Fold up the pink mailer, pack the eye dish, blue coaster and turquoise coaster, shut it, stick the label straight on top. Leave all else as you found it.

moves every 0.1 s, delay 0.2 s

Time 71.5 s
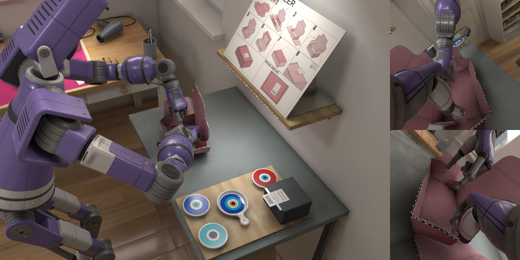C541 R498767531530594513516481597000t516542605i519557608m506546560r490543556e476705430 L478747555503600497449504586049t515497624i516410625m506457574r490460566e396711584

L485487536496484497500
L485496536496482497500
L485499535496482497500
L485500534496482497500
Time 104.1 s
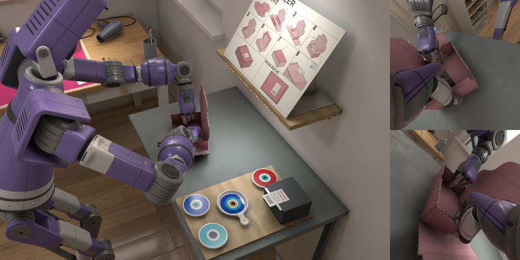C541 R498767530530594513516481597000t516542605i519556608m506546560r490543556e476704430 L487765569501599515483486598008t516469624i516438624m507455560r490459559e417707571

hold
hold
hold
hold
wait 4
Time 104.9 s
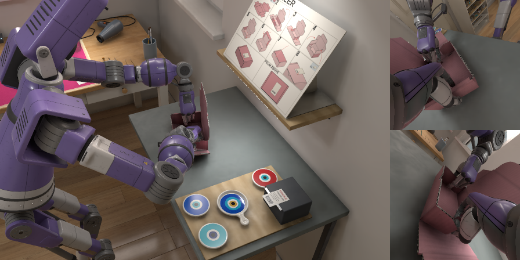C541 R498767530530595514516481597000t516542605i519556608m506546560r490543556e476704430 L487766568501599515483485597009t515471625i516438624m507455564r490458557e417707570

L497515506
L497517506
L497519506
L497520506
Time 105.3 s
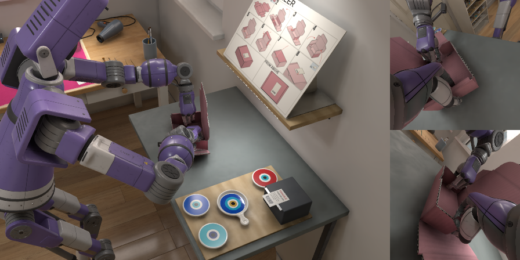C541 R498767530530595513516481597000t516542605i519556608m506546560r490543556e476704430 L487766568501599514484486598009t515471625i516439624m507456568r490457557e417707570

L496521506
hold
hold
L496521506
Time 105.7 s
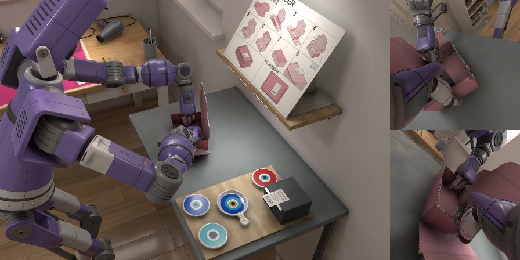C541 R498767530530594514516481597000t516542605i519556608m506546560r490543556e476704430 L487766568501599514483487598009t515472625i516440623m507456568r490458556e417707570

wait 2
L496514506r500500503
L496505506t500495499i499497502m500500502
L496493505t500502500i499492502m500501504r500503505
L497480504i499494501m500500505r500503508
R500516497 L499469503498496500500t500510499i500491500m499501504r501504505
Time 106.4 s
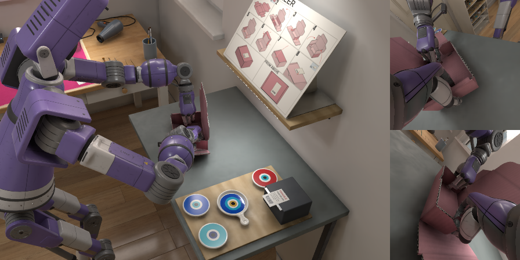C541 R499767531530595514516481597000t516542605i519556608m506546560r490543556e476704430 L487765569500599514484486598009t515471625i515437625m507456569r489456558e417707571

L500467501497493499500t500508500m499500502r500500505
L498478501496488499500i500495500r500500502
L495489501495484499500t500501500
R500517497 L494497501494481498500t500503500i500497500
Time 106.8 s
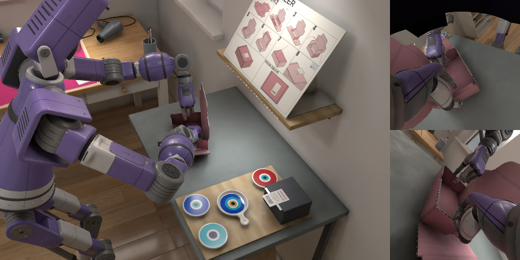C541 R499767531530595513516481597000t516542605i519556608m506546560r490543556e476704430 L486753569500599512477488597022t515479624i515428625m506457574r490460565e413707575

L494499501494481497500
L494500501494481497500
L494500501495481498500t500502500i499498500
L495501501495481498500t500503500i499497500
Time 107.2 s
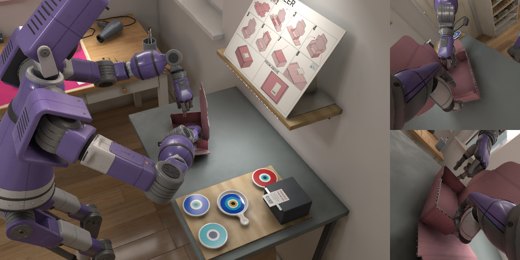C541 R499767531530595513516481597000t516542605i519556608m506546560r490543556e476704430 L483751569501600505452496588026t515482624i515425625m506456574r490460566e402714578

L495501501494480497500
L495501501495480496500
L495501500496481497500t500502500i500498500
L495501500496481497500t500502500i500498500
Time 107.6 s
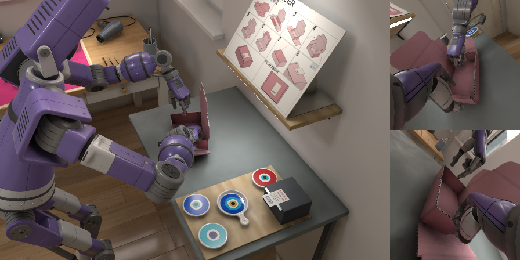C541 R499767531530595513516481597000t516542605i519556608m506546560r490543556e476704430 L480750569505600498430505571031t515485624i515422625m506456574r490460566e392720579

L495502500496481496500
L496503500497481496500
L497503499498481496500t500502500i500498500
L497503499498481496500t500503500
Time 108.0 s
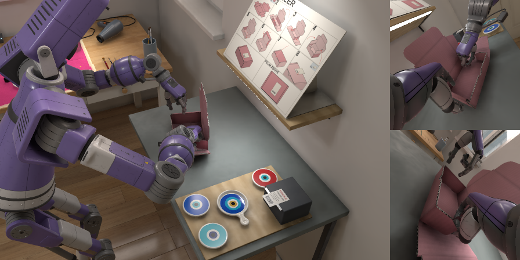C541 R499767531530595513516481597000t516542605i519556608m506546560r490543556e476704430 L478750568511599495414513549033t515486624i515420625m506456574r490460566e382725577

L497503499499481496500i500498500
L497504500499480496500
L497504499499480496500t500502500i500498500
L497504498500480496500i500498500
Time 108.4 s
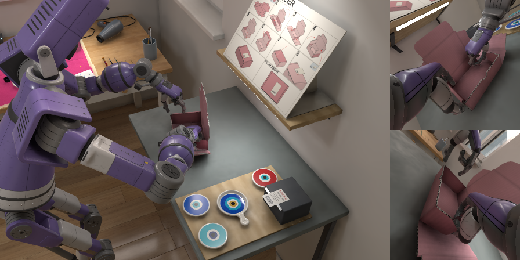C541 R499767531530595513516481597000t516542605i519556608m506546560r490543556e476704430 L477750568518598497405519523037t514489625i515418625m506456574r490460566e375730572

L498504498500480496500
L498505499500480496500
L498507499500481497500
L499511499500484497500
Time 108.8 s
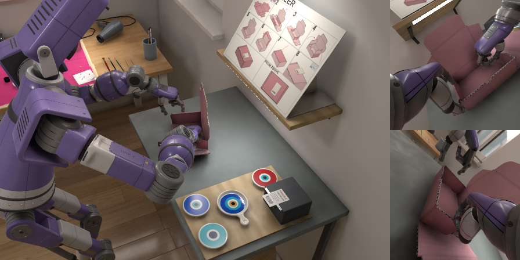C541 R499767531530595513516481597000t516542605i519556608m506546560r490543556e476704430 L475751568525597502403525495039t514490625i515416625m506456574r490460566e370736562

L500515499500489497500
L501511500501494498500
hold
hold
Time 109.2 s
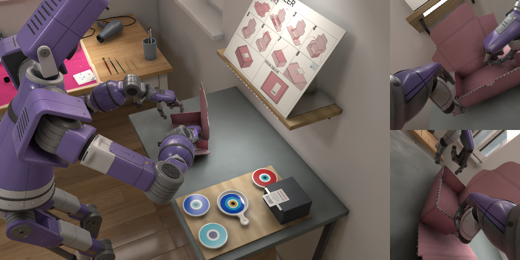C541 R499767531530595513516481597000t516542605i519556608m506546560r490543556e476704430 L474755567529596507408530476039t514490625i515416625m506456574r490460566e368741553

hold
L502502501
L503501501
L509501502
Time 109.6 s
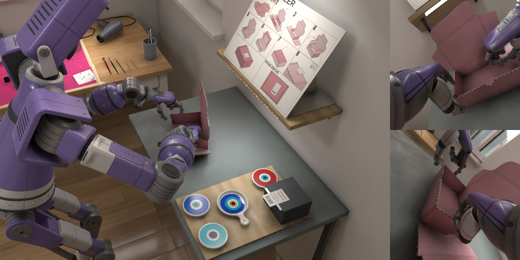C541 R499767531530595513516481597000t516542605i519556608m506546560r490543556e476704430 L474755567529595508408530475040t514490625i515416625m506456574r490460566e368741552

L514502503
L512504502
L506506501
L502508500t501500500i501499501
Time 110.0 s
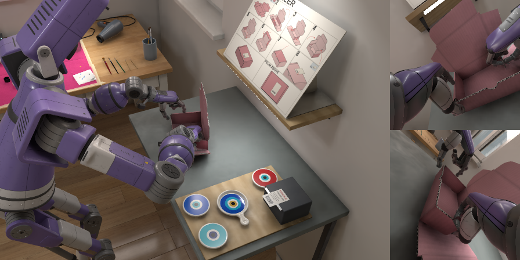C541 R499767531530595513516481597000t516542605i519556608m506546560r490543556e476704430 L478755568529595508408530475040t514491625i515416625m506456574r490460566e371740553

L502509501i501499501
L502509501499500502500t501500500i501503501
Li500504500
hold
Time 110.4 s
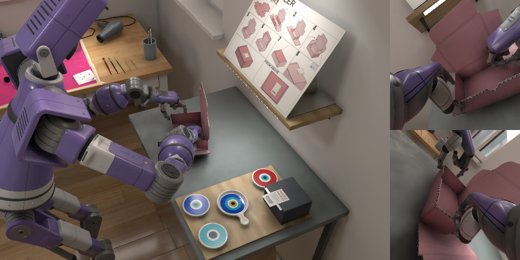C541 R499767531530595513516481597000t516542605i519556608m506546560r490543556e476704430 L478755568530595508408531475041t515492624i515416626m506456574r490460566e371740553

hold
Lt500501500i500505500
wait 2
L501509501
Li501505500
hold
Lt500497500i501503500
Lt500490500i501510500m501500498r500500498
Lt501483499i502517499m501500497r500500497
Lt501482498i502519498m500500497
Lt501484498i502520498m500500497r500500497
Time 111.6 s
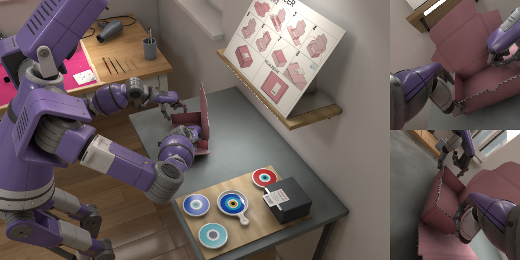C541 R499767531530595513516481597000t516542605i519556608m506546560r490543556e476704430 L478755568531595508408532475038t515489625i515416625m506456573r490460564e371740553

Lt501485498i502521497m500500497r500500497
Lt501485498i502522497m500500497
Lm500500497r500499497
Lm500500497
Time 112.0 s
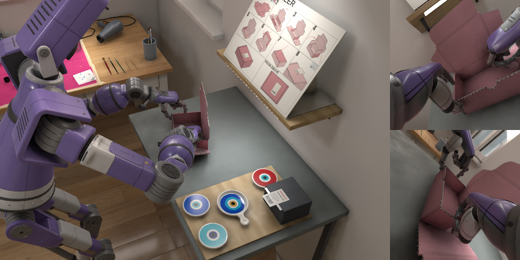C541 R499767531530595513516481597000t516542605i519556608m506546560r490543556e476704430 L478755568531595508409532475034t515485624i514417625m506456569r490460561e371740553

Lm500500497r500499497
hold
Lm500500497r500499498
L501512501
L500515501t501487498i502519498m500499498r500499499
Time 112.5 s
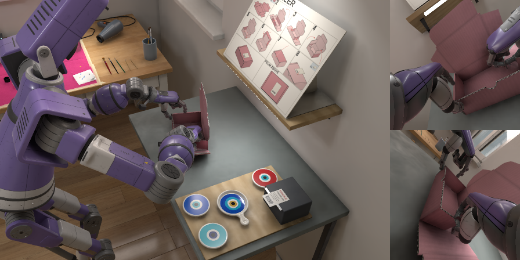C541 R499767531530595513516481597000t516542605i519556608m506546560r490543556e476704430 L478755568531595508409532475033t515485624i514418625m506456565r490459557e371740553

L500518501t501488498r500499499
L500520501
L501522501t501489499i502518499
L501523501
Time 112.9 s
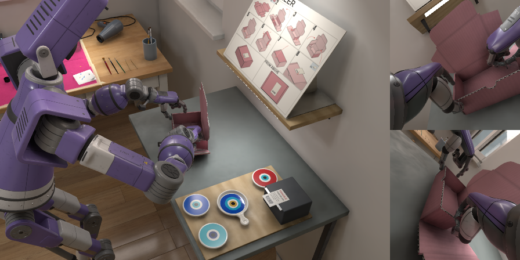C541 R499767530530595513516481597000t516542605i519556608m506546560r490543556e476704430 L478755568533594509409534476033t515485624i514418625m506455563r490457556e370741552

L501524501
hold
L501524502
L501525502
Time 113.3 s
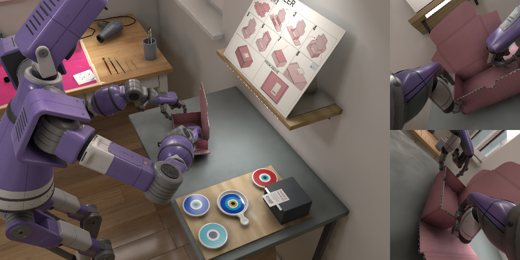C541 R498767530530595513516481597000t516542605i519556608m506546560r490543556e476704430 L478756568534594509410535476033t514484624i514417625m506455563r490457556e370741552

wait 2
L501524500t501492500i502517499
L500525498t501494500i502515499
L500525497t501495500
Lt502496500i503515500
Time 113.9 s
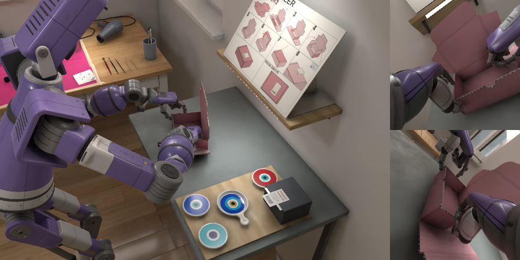C541 R498767530530595513516481597000t516542605i519556608m506546560r490543556e476704430 L478756567534594509410535476033t514484624i513416625m506455563r490457556e369741551

Lt502497500i503515500
L501525499t502498500m500500501r500500501
Li503515500
L501525499
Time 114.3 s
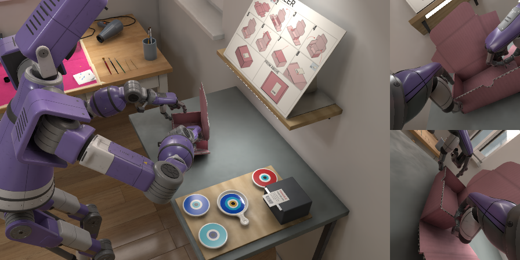C541 R499767530530595513516481597000t516542605i519556608m506546560r490543556e476704430 L478756567535593510410536476033t513483624i512415625m506455563r490457556e369741551

Li503515500m500500501
hold
Li503515500r500501501
Lt502499500m500500501
hold
R500515498
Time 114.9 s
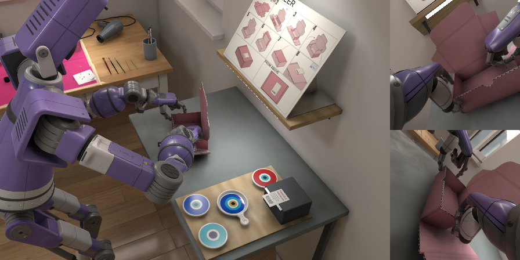C541 R499767530530595513516481597000t516542605i519556608m506546560r490543556e476704430 L478756567535593510410537476033t514483624i512414624m506455564r490458557e368741550

R501513498
R501510499
R501507499
R502505500
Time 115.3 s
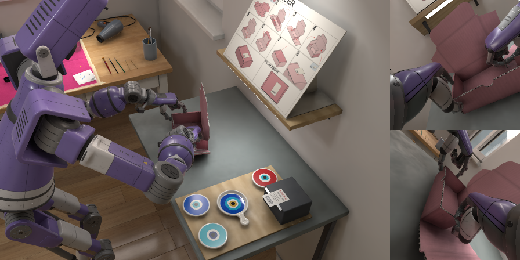C541 R498767530529595513516482597000t516542606i519556608m506546560r490543556e476704429 L478756567535593510410537476034t514483624i512414624m506455565r490458558e368741550

Rt505517490i503485490
R502505501
hold
hold
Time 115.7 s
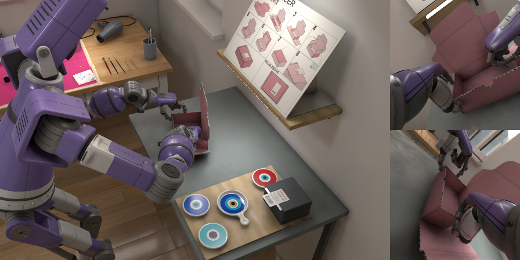C541 R498767530529595512517482597000t516542606i518556609m506545561r490543556e476704429 L478756567535593510410537476034t514483624i513414624m506455565r490458558e368741550

hold
L501526499
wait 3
L500527498
hold
hold
L501526499
hold
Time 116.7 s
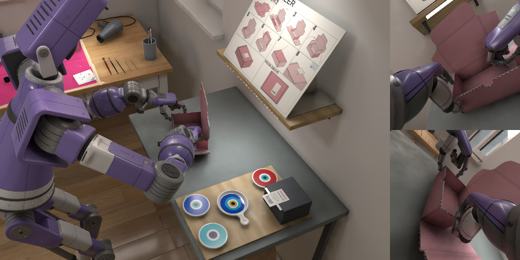C541 R498767530529595513517482597000t516542606i518556609m506545561r490543556e476704429 L478756567536593510410537476034t514483624i512414624m506455565r490458558e368741550

hold
R502509501 L499521499i503514501m500500501r500500501
R502511501 L497515499t501502500i503509501m500501504r500501504
R502512500 L496510499t501507500i503504501m500501508r500502506
L497506497498501509500t500509500i503503501m500501508r500502507
L499505493498502513500i503505501
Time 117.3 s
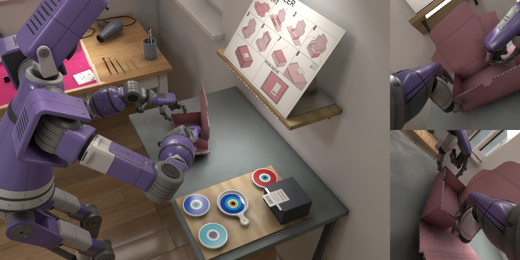C541 R498767530529595513516481597000t516542606i518556609m506546561r490543556e476704429 L477756567533594509409534475037t515485624i513410624m506456569r490459561e368741551

L502504488499504518500i503508501r500500503
L504506490499505521500i503511501
L506506495500505522500i502508501
L507502501500505520500i499500500
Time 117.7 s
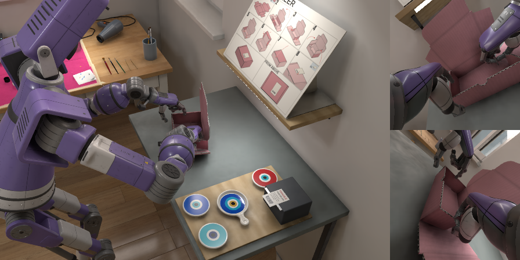C541 R499767530529595513517481597000t516542606i518556609m506546560r490543556e476704429 L476757563514599508404516479041t515492624i516415625m506457574r490460566e376740553

L507502502500504519500
L505502501500503512500
Li500499500
hold
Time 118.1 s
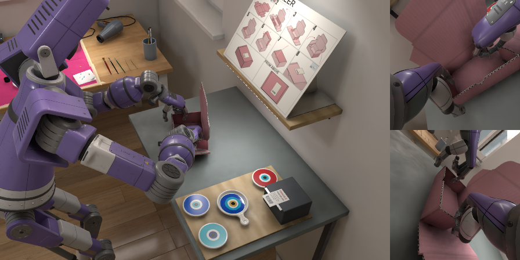C541 R499767531529595513516482597000t516542606i518556609m506546560r490543556e476704429 L477758564491599508402492484041t515492624i515416625m506457574r490460566e389735557

hold
L501502501500500501500
hold
L501501502499504500500
L501501504499511499500
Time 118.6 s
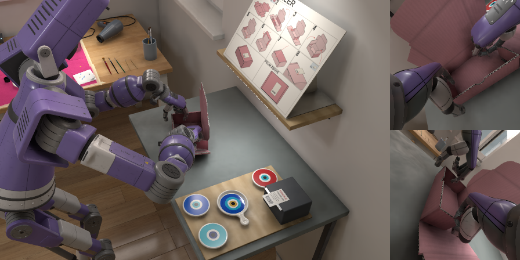C541 R499767531529595513516482597000t516542606i518556609m506546560r490543556e476704429 L477758564490599508402491484041t515492624i515415625m506457574r490460566e389735557

L502501507499516498500
L502502508499518498500
L502502507499518498500
L501502507499518498500
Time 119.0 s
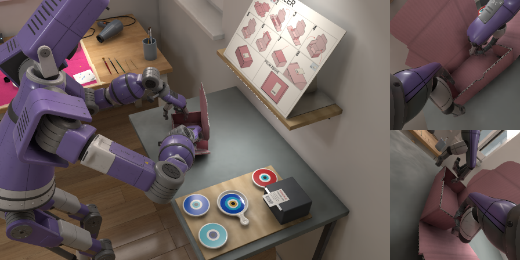C541 R499767531529595513516481597000t516542606i518556609m506546560r490543556e476704429 L478758566494599509400493504041t515492624i515415625m506457574r490460566e388733562

L501501507499518498500
L501501508499519499500
L502501507499519499500
L502502507499519498500
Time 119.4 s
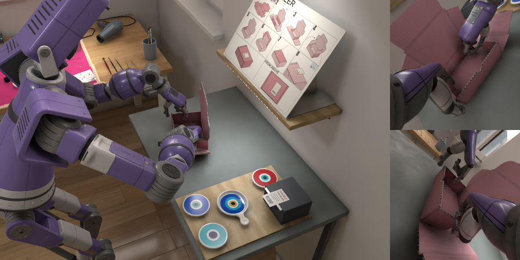C541 R499767530529595513516481597000t516542606i518556609m506546560r490543556e476704429 L478758568498600509405496529041t515492624i515415625m506457574r490460566e387730568

L502502506499518498500t500497500i500502500
L504502504499518497500t500492500i500507500m500500499r500500498
L505502502498518497500t500495500i500505500m500499500r500499500
L506502502498519496500t501491500i501508500m500500499r500500499
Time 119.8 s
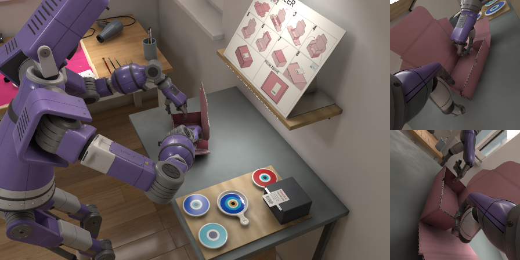C541 R499767531529595513517482597000t516542606i518556609m506546560r490543556e476704429 L479758570504600508415499553037t515489624i515418625m506457574r490460566e388727572

L506502502498519496500t500500501i500502500m500500501r500500501
L506502502498519496500t500499500i500503500
L505502502497519497500t500491499i500511499m500500498r500500498
L505502502497519497500t500496500i500502500m500499500r501500500
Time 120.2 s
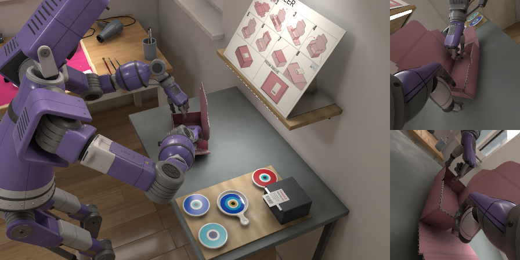C541 R499767531529595513517482597000t516542606i518556609m506546560r490543556e476704429 L481759571511599503433505574030t515485625i515423625m506457574r490460566e392724574

L506502501498518497500t500492499i500508499m500500499r500500499
L506502501498518496500t500500501i500498500m500500501r500500501
L506502502498518497500t500499500i500502500
L506502503498519497500t500493499i500507499m500500499r500500499
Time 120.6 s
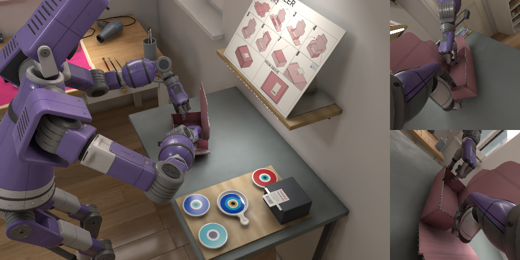C541 R499767531529595513517482597000t516542606i518556609m506546560r490543556e476704429 L483759571516599496454511588019t515477624i515431625m506456573r490460565e399719575

L506503501498516497500t500498500i500501500m500500501r500500501
L504505500498510497500t500498500i500501500m500500501
L502507500498505498500t501491498i501507498m500500499r500500499
L502507500498503499500t500499500i500500501m500500501r500500501
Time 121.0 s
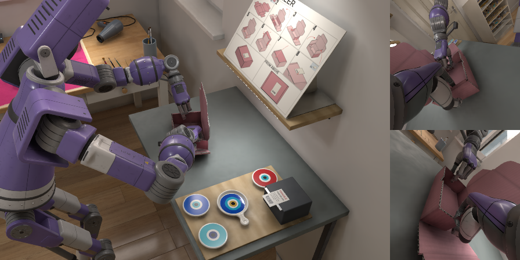C541 R499767531529595513516481597000t516542606i518556609m506546560r490543556e476704429 L485760571519598489475515596015t515475624i515432625m506457574r490460566e406714574

L502507500499502499500t499497501i499502501m500500501r500500501
L502506500t499500501i499500501r500500501
L501506501t500497500i500505500
L501506501500500501500t501494498i501508498m500500501r500500499
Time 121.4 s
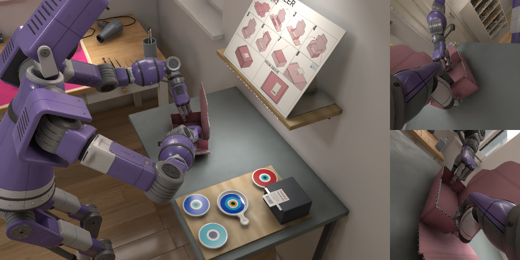C541 R499767530529595513517482597000t516542606i518556609m506546560r490543556e476704429 L485761571521597487479518596010t515471624i515435626m507457573r490460567e408714574

Lt501488496i502513496m500500498r500500497
Lt502480493i503520492m500500497
Lt503475490i505524489m500500497r500500497
Lt503476490m500500497r500500497
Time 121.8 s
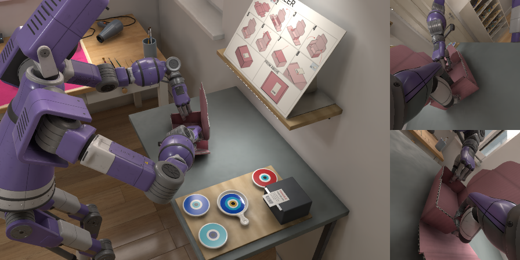C541 R499767530529595513516481597000t516542606i518556609m506546560r490543556e476704429 L485762570521597487479518596000t516463622i516444623m507456570r490460564e408713573

Lm500500497r500500497
Lt503477490i505523489m500500497r500500497
Lm500500497r500499497
Lm500500497
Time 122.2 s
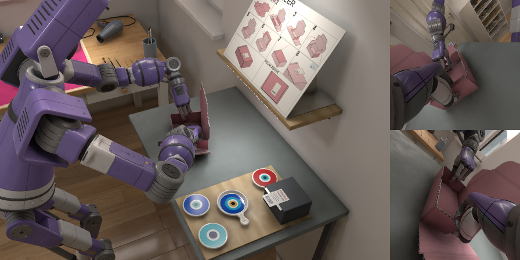C541 R499767530529595513516481597000t516542606i518556609m506546560r490543556e476704429 L485762571520597487479518596000t515462622i516444624m507456567r490460560e408713573

Lm500500497r500499497
hold
hold
L500506500t502483493i503518492m500499499r500499499
L500509500t502487495i503515494
